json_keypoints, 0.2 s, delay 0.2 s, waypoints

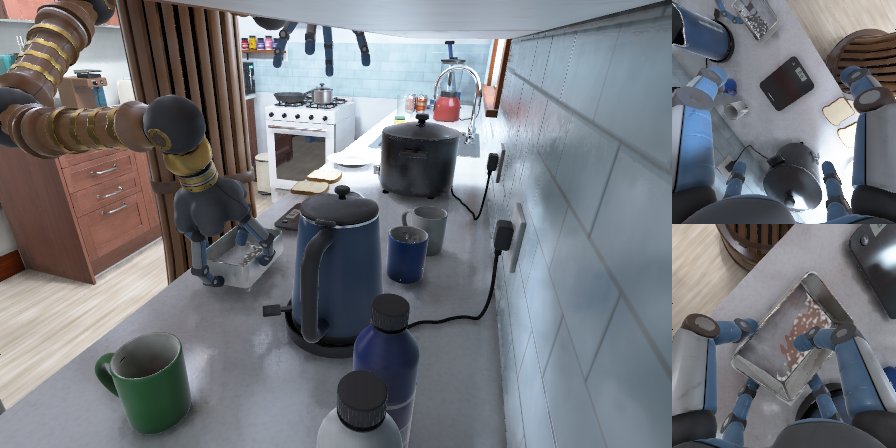R 695 -60 66, -25 25 -93, 70 71 1, 105, tips 0 -62 178, 32 0 171, 1 63 179, -62 0 179. L 442 244 402, 23 -13 -96, -60 -80 -4, 195, tips 0 110 179, 110 0 179, 0 -110 179, -110 0 179. Camera 1360 -172 434, -81 41 -43, 45 90 1
{"right": {"points": [724.9, -90.3, 177.6, 650.9, -104.6, 65.2, 738.6, -15.1, 65.9], "thumb": [0.0, -61.8, 178.0], "index": [31.7, 0.0, 170.8], "middle": [0.9, 63.0, 178.7], "ring": [-62.3, 0.2, 178.6]}, "left": {"points": [414.7, 259.5, 518.2, 378.0, 157.8, 398.6, 506.4, 330.6, 406.2], "thumb": [0.0, 109.8, 178.8], "index": [109.9, 0.0, 178.8], "middle": [0.0, -109.9, 178.8], "ring": [-109.9, 0.0, 178.8]}}

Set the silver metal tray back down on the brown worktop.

{"right": {"points": [724.6, -89.3, 159.6, 655.0, -97.6, 47.4, 734.5, -19.4, 47.7], "thumb": [1.0, -37.8, 171.6], "index": [32.2, 0.0, 170.7], "middle": [-6.4, 28.1, 167.7], "ring": [-33.4, 0.7, 171.6]}, "left": {"points": [414.5, 260.6, 517.8, 377.9, 158.7, 398.3, 506.3, 331.5, 405.8]}}
